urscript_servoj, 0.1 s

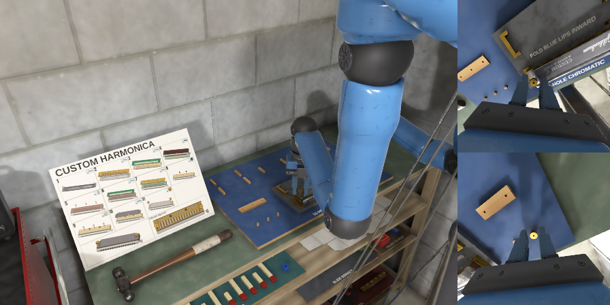R joints 4 -11 113 0 -102 -163, 368 -238 38, 0 0 -100, -37 -93 0, 24. L joints -24 -6 115 0 -109 164, 366 87 76, 0 0 -100, -65 -76 0, 25. Torso joints 780. Base. Camera -287 726 757, 74 -43 -51, -53 -85 -5
servoj([0.0783, -0.1839, 1.9658, 0.0015, -1.7820, -2.8446]) # right
rq_move(189) # right
servoj([-0.4211, -0.1001, 2.0073, 0.0035, -1.9048, 2.8544]) # left
rq_move(187) # left
set_torso([0.780])
set_base([0.000, 0.000, 0.0000])

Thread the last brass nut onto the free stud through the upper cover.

servoj([0.0781, -0.1863, 1.9672, 0.0015, -1.7812, -2.8532]) # right
rq_move(203) # right
servoj([-0.4209, -0.0998, 2.0062, 0.0036, -1.9042, 2.8542]) # left
rq_move(200) # left
set_base([0.000, 0.000, -0.0001])
